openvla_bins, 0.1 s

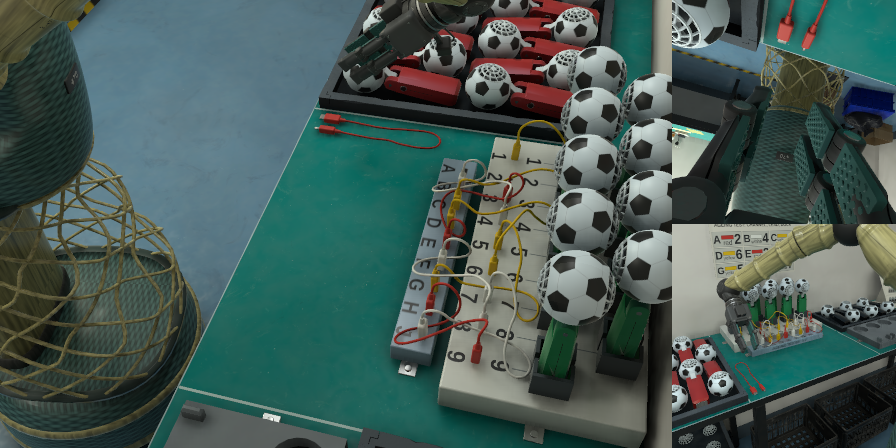R 38 -272 1266, -69 33 65, -27 71 -65, 32. Camera 889, -5 -69 -73

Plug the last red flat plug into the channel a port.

123 133 142 130 119 137 73
